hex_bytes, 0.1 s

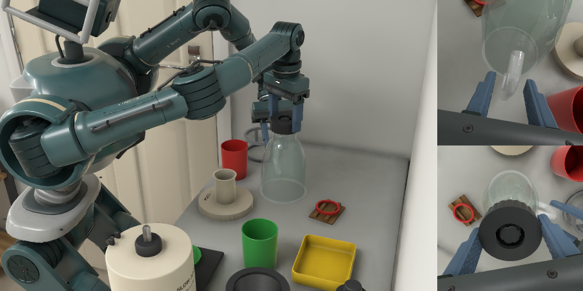R 140 497 1068, 0 100 0, -57 0 82, 71. L 130 609 1160, 6 74 -67, -99 -1 -11, 38. Base. Camera 697, -2 46 89, 100 4 0

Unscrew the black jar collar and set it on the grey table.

7FF7FE78E8008008007208517F975C7C181B839A84800800800
